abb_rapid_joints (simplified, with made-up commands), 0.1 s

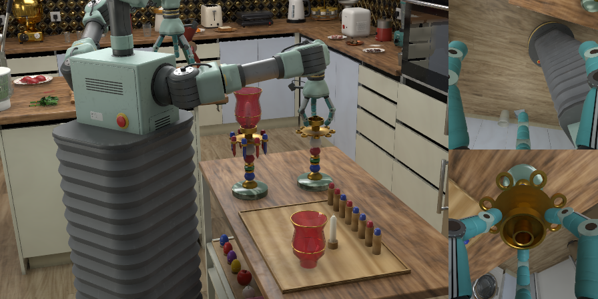R joints 103 48 -111 77 -110 98 -156, 568 -373 246, 0 -1 -100, 90 -45 1, 63, tips 0 -39 146, 34 20 147, -34 20 146. L joints 117 33 -86 104 -108 127 -61, 432 136 449, 0 0 -100, 0 -100 0, 142, tips 0 82 147, 71 -41 147, -71 -41 147. Torso joints 494. Base. Camera -1266 -1237 883, 77 53 -34, 55 -83 -4
T_ROB_R: MoveAbsJ [103.4,47.7,-110.8,77.2,-109.6,97.9,-156.3], v10, fine, tool0;
T_ROB_R: g_MoveTo 62.9;
T_ROB_R: Set_thumb [0.0,-39.3,146.3];
T_ROB_R: Set_index [34.1,19.9,146.5];
T_ROB_R: Set_middle [-34.2,19.7,146.3];
T_ROB_L: MoveAbsJ [117.1,32.7,-86.4,103.6,-108.4,127.1,-60.7], v10, fine, tool0;
T_ROB_L: g_MoveTo 142.1;
T_ROB_L: Set_thumb [0.0,82.0,146.6];
T_ROB_L: Set_index [71.1,-41.0,146.5];
T_ROB_L: Set_middle [-71.1,-41.0,146.5];
Set_torso [493.8];
Set_base [0.0,0.0,0.0];

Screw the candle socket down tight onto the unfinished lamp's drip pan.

T_ROB_R: MoveAbsJ [103.4,47.7,-110.7,77.2,-109.7,98.1,-155.4], v10, fine, tool0;
T_ROB_R: g_MoveTo 45.3;
T_ROB_R: Set_thumb [0.0,-28.3,146.3];
T_ROB_R: Set_index [24.1,13.9,146.5];
T_ROB_R: Set_middle [-24.2,13.7,146.3];
Set_base [-0.2,0.0,0.0];
